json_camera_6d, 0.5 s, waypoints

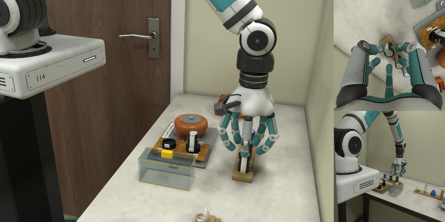R 184 79 777, 0 91 41, 28 -39 88, 48, tips 0 -32 147, 30 -10 147, 19 26 147, -19 26 146, -31 -10 146. Base. Camera 473, 0 -91 -41
{"arm": {"position": [0.184, 0.079, 0.777], "rotation": [-0.960, -0.116, 0.254, 0.279, -0.393, 0.876], "gripper": 0.048, "thumb": [0.000, -0.032, 0.147], "index": [0.030, -0.010, 0.147], "middle": [0.019, 0.026, 0.147], "ring": [-0.019, 0.026, 0.146], "little": [-0.031, -0.010, 0.146]}, "base": [0.000, 0.000, 0.000]}

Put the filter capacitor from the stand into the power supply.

{"arm": {"position": [0.184, 0.109, 0.789], "rotation": [-0.953, -0.127, 0.275, 0.303, -0.394, 0.868], "gripper": 0.012, "thumb": [0.000, -0.017, 0.147], "index": [0.016, -0.005, 0.147], "middle": [0.010, 0.013, 0.147], "ring": [-0.011, 0.015, 0.147], "little": [-0.017, -0.005, 0.147]}, "base": [0.000, 0.000, 0.000]}
